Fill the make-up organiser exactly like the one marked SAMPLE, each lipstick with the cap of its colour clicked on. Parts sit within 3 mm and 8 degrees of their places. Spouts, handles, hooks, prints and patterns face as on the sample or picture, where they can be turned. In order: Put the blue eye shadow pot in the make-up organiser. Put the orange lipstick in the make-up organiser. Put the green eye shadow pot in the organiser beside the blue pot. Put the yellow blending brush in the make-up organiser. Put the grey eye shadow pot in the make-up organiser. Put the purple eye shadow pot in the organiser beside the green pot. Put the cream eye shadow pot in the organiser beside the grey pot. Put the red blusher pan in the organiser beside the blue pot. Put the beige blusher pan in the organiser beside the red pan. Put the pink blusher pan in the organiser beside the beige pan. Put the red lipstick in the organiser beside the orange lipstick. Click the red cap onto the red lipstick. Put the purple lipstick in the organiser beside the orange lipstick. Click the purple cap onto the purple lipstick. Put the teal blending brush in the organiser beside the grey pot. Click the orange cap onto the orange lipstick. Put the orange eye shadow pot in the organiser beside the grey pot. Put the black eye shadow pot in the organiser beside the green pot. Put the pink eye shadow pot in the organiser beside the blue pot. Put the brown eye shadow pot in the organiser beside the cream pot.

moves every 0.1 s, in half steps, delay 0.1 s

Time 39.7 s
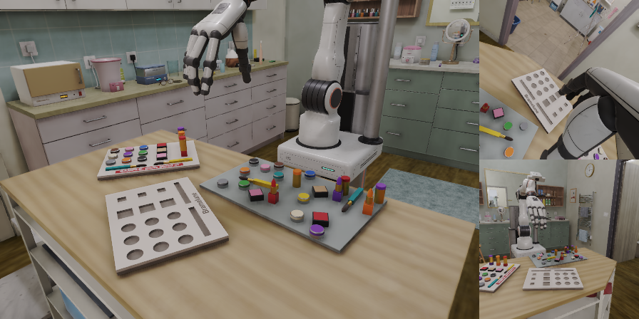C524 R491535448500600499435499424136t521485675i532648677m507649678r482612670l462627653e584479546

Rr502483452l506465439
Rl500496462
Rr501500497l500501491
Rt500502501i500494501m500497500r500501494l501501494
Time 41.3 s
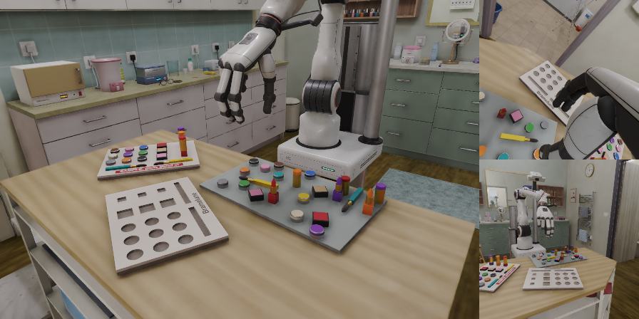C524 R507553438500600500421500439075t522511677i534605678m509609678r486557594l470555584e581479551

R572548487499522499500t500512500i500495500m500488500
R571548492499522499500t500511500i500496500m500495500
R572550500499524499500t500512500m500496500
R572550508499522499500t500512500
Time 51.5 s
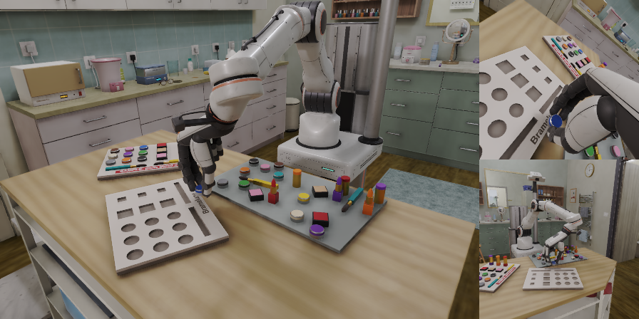C524 R473589413501600501438500578021t521544676i534586678m509587677r486561580l469560572e543505479

R419498452497462503500
R421500450497462503500
R419504449496462501500
R422508452496464501500
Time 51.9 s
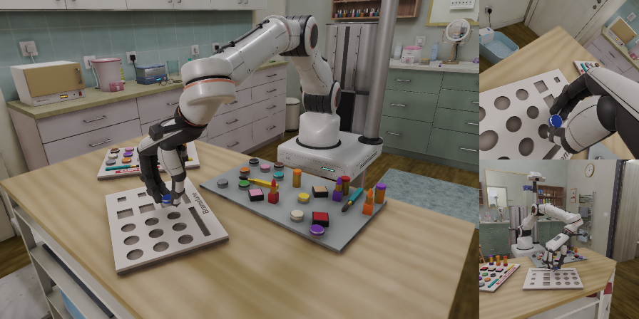C524 R455589402501600502418500557021t521544676i534586678m509587677r486561580l469560572e537513474

R429516459497468503500
R441520464496472504500
R462518475496482504500
R481510488497490503500
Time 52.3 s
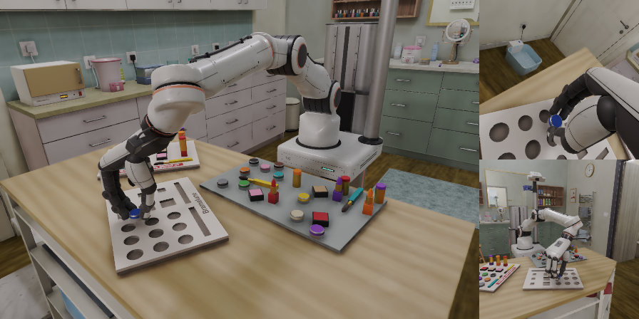C524 R440592392501600502407500536021t521544676i534586678m509587677r486561580l469560572e530524470

R493506495
Rt501509498i499495498m499496499
Rt501507498m499497499
hold
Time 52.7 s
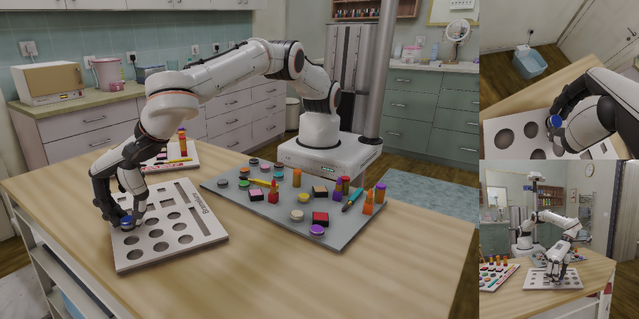C524 R437594390500600501405500532021t521544676i534586678m509587678r486561580l469560572e528526470

hold
R499500501i500496499
R499502501
R500504503
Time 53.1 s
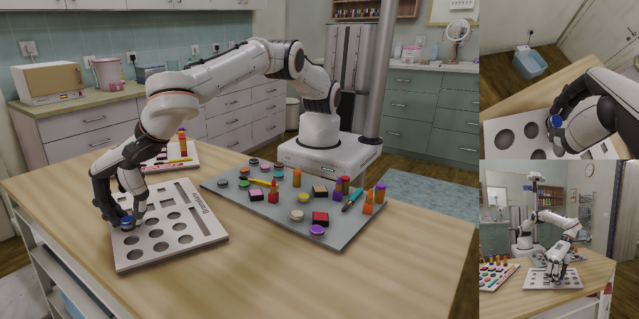C524 R437594390500600500405500532022t521544676i534586678m508587677r486561580l469560572e528526470

R500504503
R500504503
R500504503t501505499i499497499m500498499
Rt500502500i500499500m500499500
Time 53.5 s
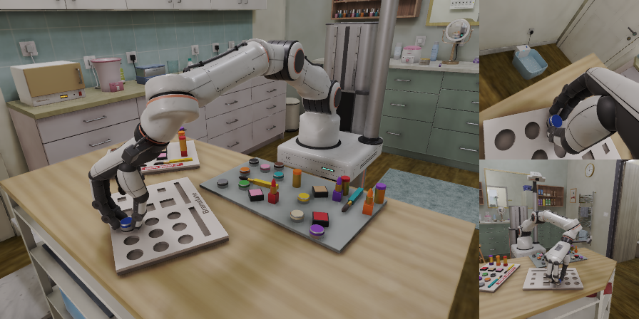C524 R437595390500600501405500532021t521544676i534586678m508587678r486561580l469560572e528526470

R501500501t500499500i500501500m500501500
Rt500499500i500501500m500501500
Rt500498500i500502500m500502500
Rt500497500i500502500m500502500
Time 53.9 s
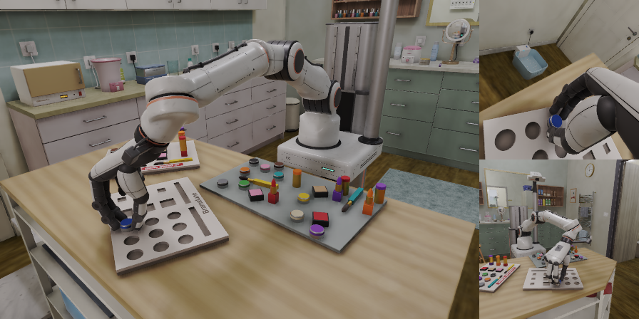C524 R437596390500600500405500532024t521543676i535588678m508589678r486561580l469560572e528526470

Rt500496500i500503500m500503500
R503490503i500502500m500502500
R505476503t500497500m500501500
R520452504500502500500t500499500i500502500m500501500r500499502l501498503
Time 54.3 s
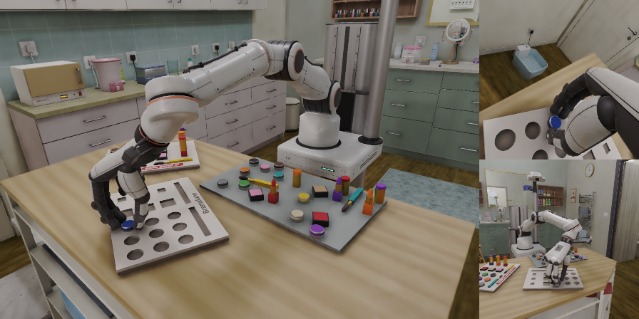C524 R437595390500600500405500532030t521540676i535590678m508592678r486561580l469560572e528526470

R541436506500504500500t501502501i499500500m501499500r500496514l501496512
R572434508500508500500t501502500i499498500r500497513
R593450511500510500500t501506499i499496499m500497499r500499507l501499505
R604472511500510500500t500501500i500499500m500499500r500500503l501500502
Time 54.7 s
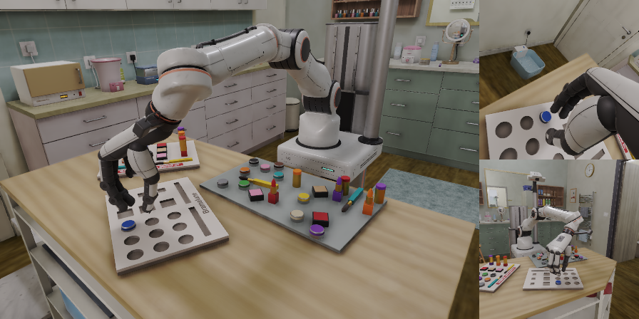C524 R446584391500600500406500535029t521541677i534591678m509591678r486557591l470555582e534518472

R607486511501510499500t500505499i500499499m500498499r499500500l501500500
R610496512501512499500t500499501i500502501m500501501r500500502l500500502
R608498513501512499500r500500501l500500501
R611500513501512499500
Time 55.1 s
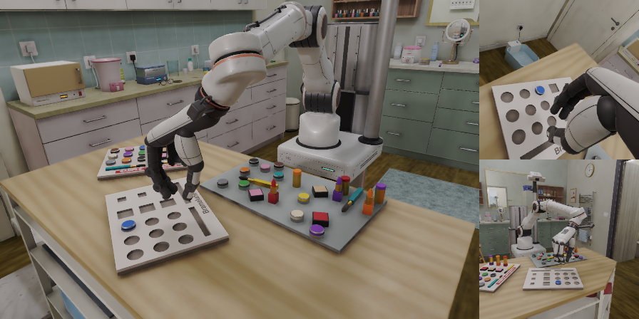C524 R469580393499600499410500543023t522545676i534589677m509590677r486557593l470556584e545505477

R610500512503512497500t500499500
R611500513502512496500
R611500513500512497500
R611498513501512499500
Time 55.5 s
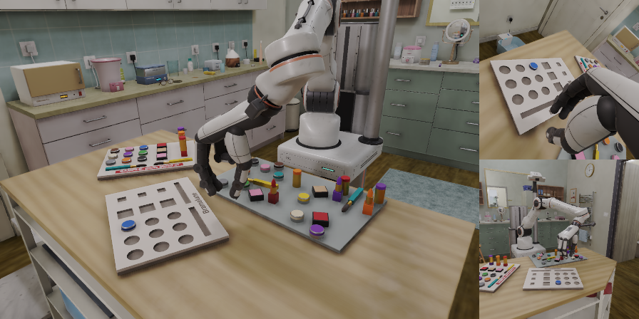C524 R493580395499600499414500550027t522542677i534591678m509591678r486557594l470555585e555499480

R609500510503510497500
R610500512503510497500
R608500513500512497500
R608500513500512497500
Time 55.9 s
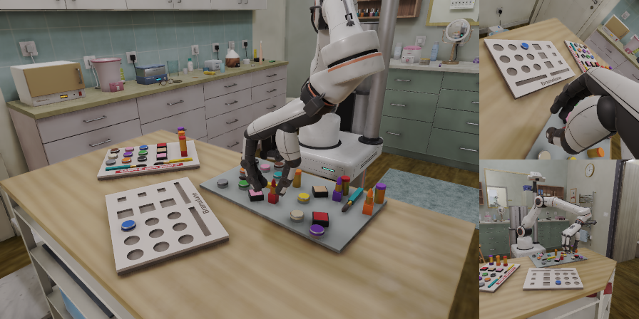C524 R517580397499600500418499557027t522542677i534591678m509591678r486557594l470555585e564496482

R608500513500512497500
R610500512501512499500
R610500512503510497500
R610500512502510496500
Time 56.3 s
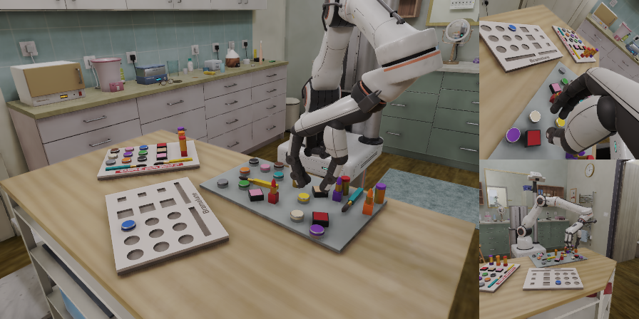C524 R541580399499600499424500565027t522542677i534591678m509591678r486557594l470555585e572494483

R607500511500512497500
R596500511500510497500
R580500509501508499500
R552500507500506497500
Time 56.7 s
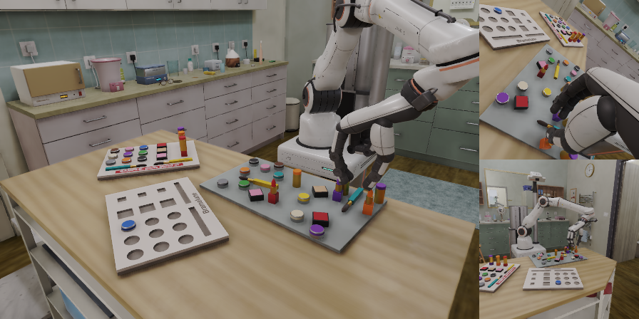C524 R563580401499600500429500570027t522542677i533591678m509591678r486557594l470555585e579495482

R528500504
R508500503
hold
hold
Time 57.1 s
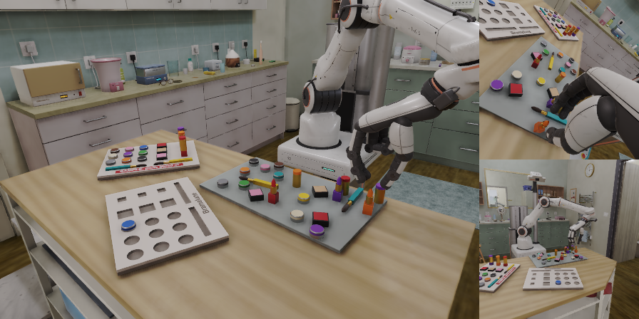C524 R571580402500600500431500572027t522542677i533591678m509591678r486557594l470555585e582496482

hold
R499506501500502500500
R499518501500504500500
R499536501
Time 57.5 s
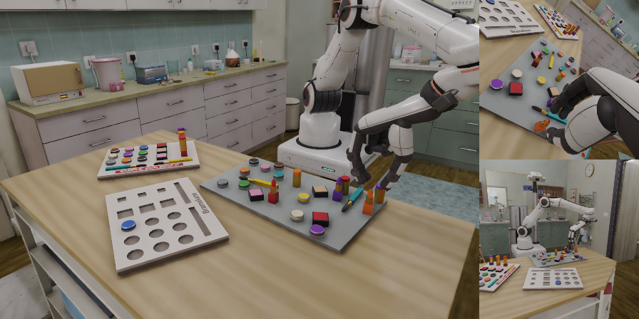C524 R571582402500600500432500573027t522542677i533591678m509591678r486557594l470555585e582496481

R499548501
R500552503
R500546503t500503500i500496500m500496500
R500530503t500505500i500494500m500494500
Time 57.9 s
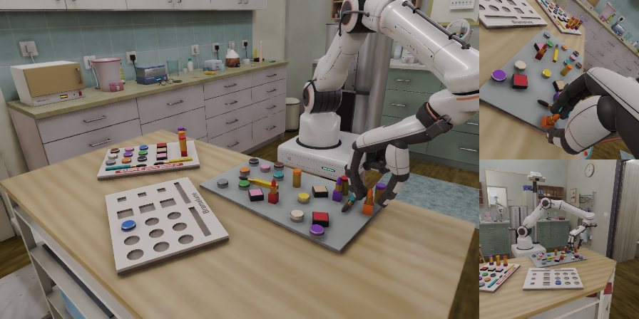C524 R571592402500600500432500573027t522542677i533590678m509591678r486557594l470555585e582499479

R500516503i500493499m500494499
R499506501t500504500i500494499m500494499
Rt500504500i500496500m500496500
R500498503t500501500i500499500m500500499
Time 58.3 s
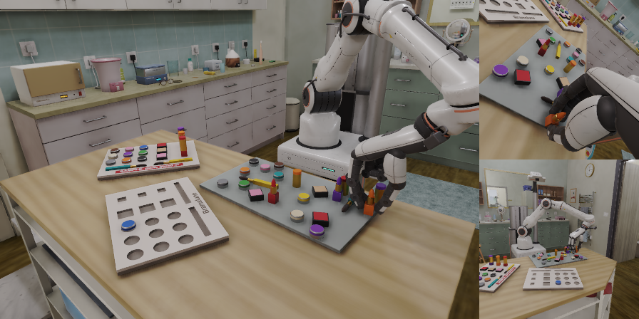C524 R571596402500600500432500573015t521547677i534584678m509583678r486557594l470555585e582500478

Rt501506498i499497499m500499499r500500498l500500498
Rt501510496i499495497m500497498r500500496l501500496
Rt501511497i499494498r500500496l501501496
R499496501i499492498m500497499r500500496l501501496
